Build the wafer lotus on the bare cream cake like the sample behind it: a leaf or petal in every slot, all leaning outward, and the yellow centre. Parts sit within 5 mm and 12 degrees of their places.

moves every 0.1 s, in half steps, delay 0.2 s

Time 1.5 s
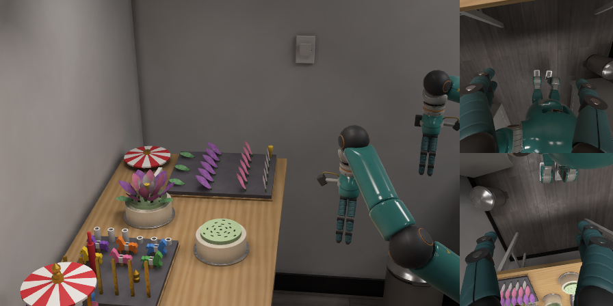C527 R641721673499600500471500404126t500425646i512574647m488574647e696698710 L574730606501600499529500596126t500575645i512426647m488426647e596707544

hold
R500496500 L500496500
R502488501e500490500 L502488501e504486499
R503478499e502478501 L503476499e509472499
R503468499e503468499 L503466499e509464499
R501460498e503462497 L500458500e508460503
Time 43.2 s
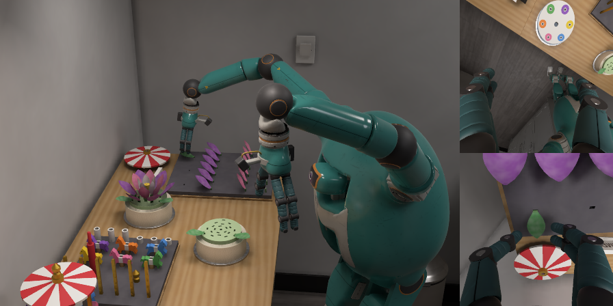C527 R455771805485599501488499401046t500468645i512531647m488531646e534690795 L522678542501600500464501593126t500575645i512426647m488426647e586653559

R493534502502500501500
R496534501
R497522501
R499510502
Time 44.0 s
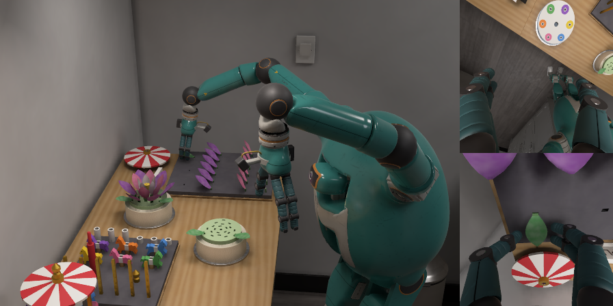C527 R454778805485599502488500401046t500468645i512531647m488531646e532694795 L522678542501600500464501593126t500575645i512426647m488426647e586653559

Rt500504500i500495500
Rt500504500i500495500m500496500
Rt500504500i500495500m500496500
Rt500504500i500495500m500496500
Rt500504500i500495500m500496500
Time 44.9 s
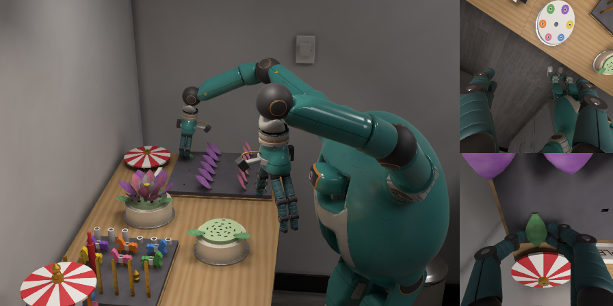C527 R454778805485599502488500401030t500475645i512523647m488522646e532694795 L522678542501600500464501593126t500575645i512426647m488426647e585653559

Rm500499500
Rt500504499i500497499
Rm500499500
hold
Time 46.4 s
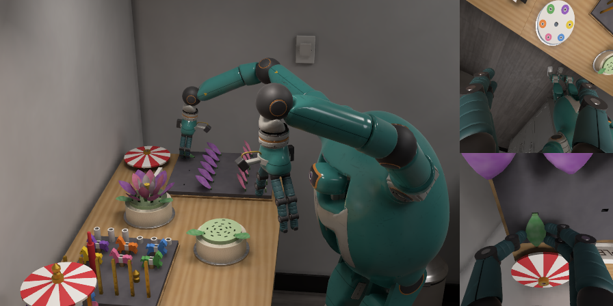C527 R454777805485599502488500401027t500476645i512521646m488519646e532694795 L522678542501600500464501593126t500575645i512426647m488426647e585653559

R498472499i500497499
R499452497501496498500t500504499
R504436489503486499500
R513442456507454498500
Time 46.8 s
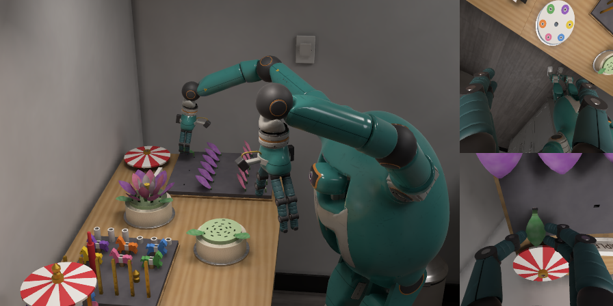C527 R454770805485599502490500401026t500476645i512521646m488518646e533691794 L522678542501600500464501593126t500575645i512426647m488426647e585653559

R522462423514422496500
R525480409516408495500
R525490407515404494500
R525496407515402494500
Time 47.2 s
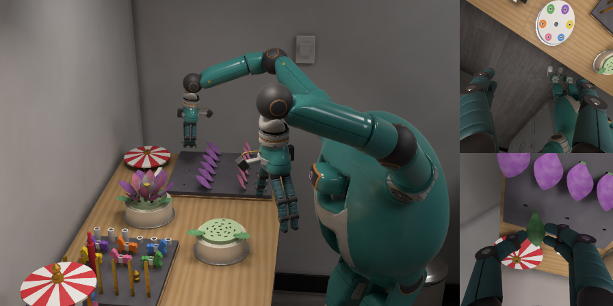C527 R459760788486599505548511413026t500477645i512521646m488518646e538684795 L522678542501600500464501593126t500575645i512426647m488426647e585653559

R528498406515402493500
R528496406516404491500i500497500m500497500
R525496407516404491500
R525498407516404491500
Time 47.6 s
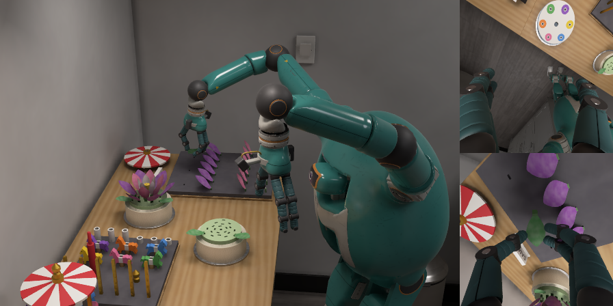C527 R464759770487599507591515462025t500477645i512520646m488518646e538682794 L522678542501600500464501593126t500575645i512426647m488426647e585653559

R526498405514404490500t500504499i500496499m500497499
R528496406514404490500
R528496406515402488500m500497499
R527496408515404486500e446538477
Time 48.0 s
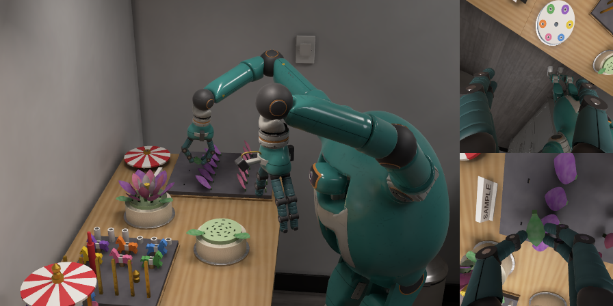C527 R471759749487599510593509536025t500477645i512520646m488518646e532688793 L522678542501600500464501593126t500575645i512426647m488426647e585653559

R525496407515404486500e441540469
R525496407515404486500
R527498408515406486500
R527496408515404486500
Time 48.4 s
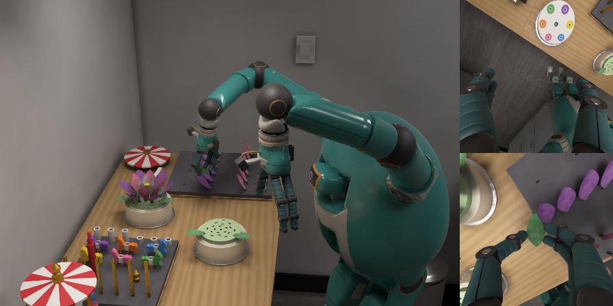C527 R477758728488598513544493589024t500477645i512520646m488518646e519698786 L522679542501600500464501593126t500575645i512426647m488426647e585654559

R527496408514404484500
R527496408515406482500e438516422
R527496408515404482500e443490413
R527496408515404482500e450472413
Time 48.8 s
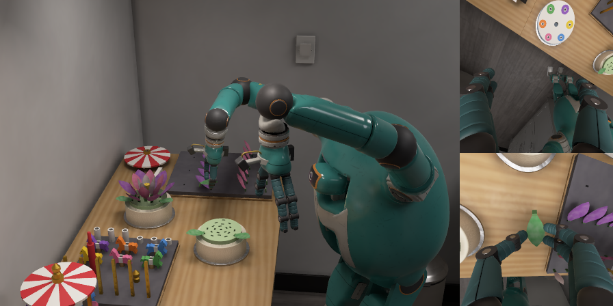C527 R483757708488598516472481594024t500477645i512519646m488518646e505705771 L522678542501600500464501593126t500575645i512426647m488426647e585653559

R527498410515406482500e455472409
R524496413515410482500e465470410
R523498421512418483500e474472415
R518508443509440486500e483480437
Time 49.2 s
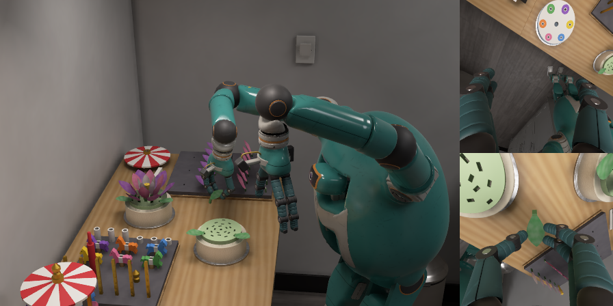C527 R489756688488597520415480548024t500477645i512519646m488518646e495699751 L522678542501600500464501593126t500575645i512426647m488426647e586653559

R511520468505464491500e490496463
R503512484501482496500
hold
R500500500
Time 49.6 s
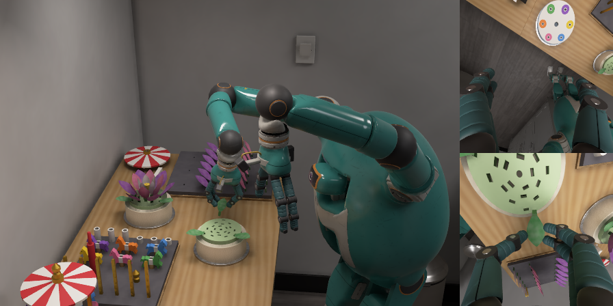C527 R492759679488597521403484517024t500477645i512519646m488517646e492697741 L522679542501600500464501593126t500575645i512426647m488426647e585654559

hold
R502502501
R509506503500496500500
R516510503502492501500
R512512502
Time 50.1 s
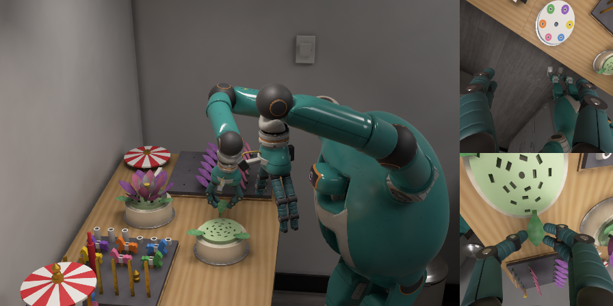C527 R492759679488597520403485517024t500478645i512519646m488517646e492698741 L522678542501600500464501593126t500575645i512426647m488426647e585654559

R506510500
R502506501499500496500
R500504500
R498504499500500494500
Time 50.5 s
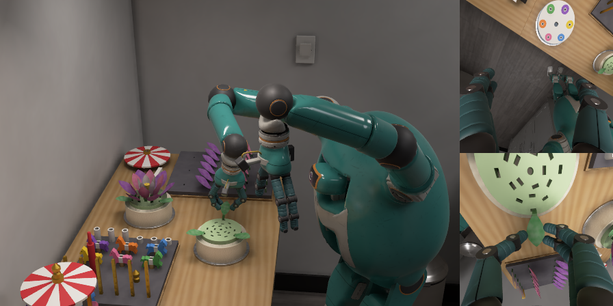C527 R494761680488597521402484514024t500478645i512519646m488517646e492699741 L522678542501600500464501593126t500575645i512426647m488426647e585654559

R498504499499500491500
R497504501497500490500
R496504501499500491500
R496502501500500494500
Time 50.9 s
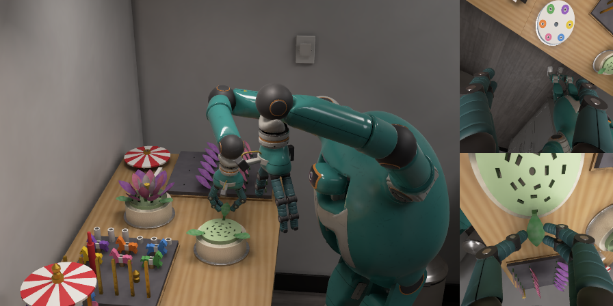C527 R494762680493598520401490514024t500478645i512519646m488517646e492700742 L522678542501600500464501593126t500575645i512426647m488426647e585654559

hold
hold
R500504500499500496500
R497506501498500493500
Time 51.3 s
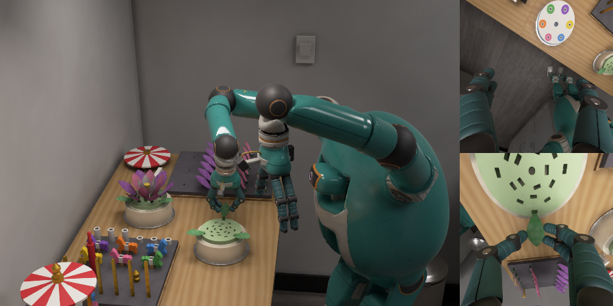C527 R494763680497598520401494514024t500478645i512519646m488517646e492700742 L522678542501600500464501593126t500575645i512426647m488426647e585654559

R497508501498500493500
R498508499
R500508500
R500506500
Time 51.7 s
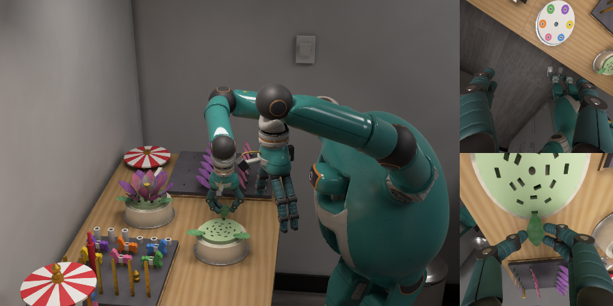C527 R493764680501598519401498514024t500478645i512519646m488517646e492701743 L522678542501600500464501593126t500575645i512426647m488426647e585654559

R500504500
hold
hold
Rt500502499
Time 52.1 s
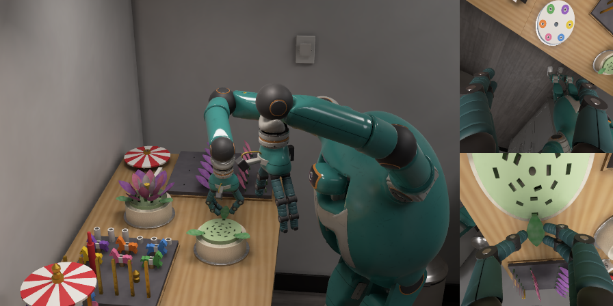C527 R493765680501598519401498514024t500478645i512519646m488517646e492702743 L522678542501600500464501593126t500575645i512426647m488426647e585654559

Rt500501500i500499500m500499500
Rt500499500i500501500m500501500
Rt500498500i500502500m500502500
Rt500497500i500504500m500504500
Rt500496500i500505500m500505500
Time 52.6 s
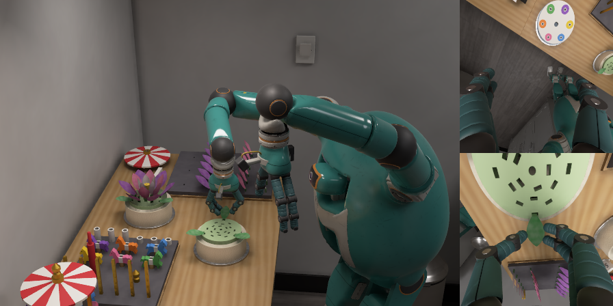C527 R493765680501598519401498514025t500476645i512520646m488518646e492702743 L522678542501600500464501593126t500575645i512426647m488426647e585654559

Rt500492500i500509500m500511500
Rt500494500
Rm500507500
Ri500503500
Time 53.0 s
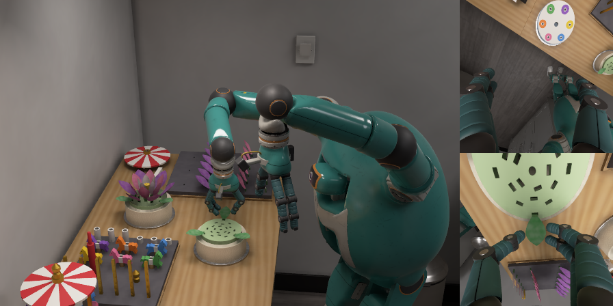C527 R493765680501598519401498514039t500470645i512527646m488526646e492702743 L522678542501600500464501593126t500575645i512426647m488426647e585654559

R500498500
R501488498
R499476497
R497462501501500498500
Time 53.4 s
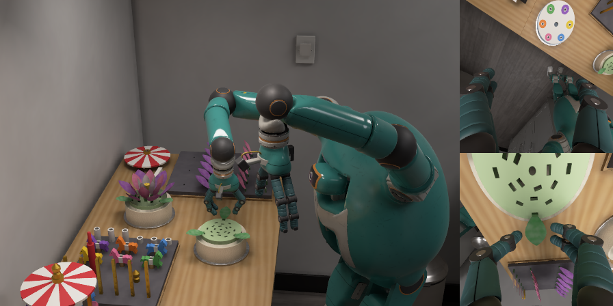C527 R493765680501598519401498514045t500468645i512531646m488530646e492701743 L522678542501600500464501593126t500575645i512426647m488426647e585654559

R494458513501498496500
R477476549503494492500
R464498587504490489500
R457508606505488485500
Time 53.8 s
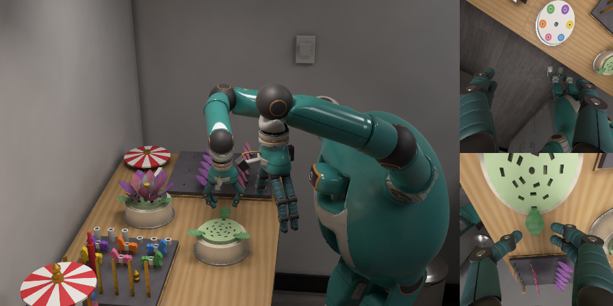C527 R492757682502598519401500512045t500468645i512531646m488531646e493698747 L522678541501600500464501593126t500575645i512426647m488426647e585653559

R454508609505488485500e534492575
R454510609503488484500
R454510609503488484500
R454510611503488484500
